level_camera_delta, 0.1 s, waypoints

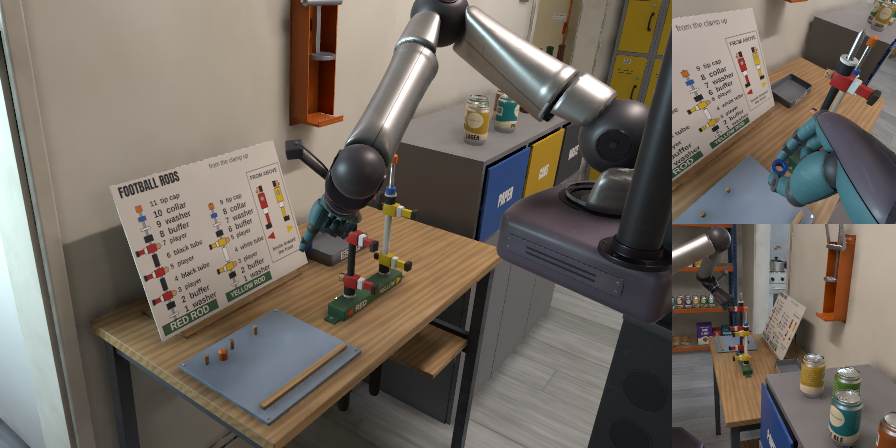R -30 442 917, -44 89 12, 28 1 96, 7, tips 16 31 124, 16 60 125, 7 45 63, -10 43 56, -22 42 51. Base. Camera 652, 2 41 91, 100 -4 0

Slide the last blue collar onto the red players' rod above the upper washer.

R536447531500518499493t501510497i501490497m500500500r500499501l501500501 B500500500
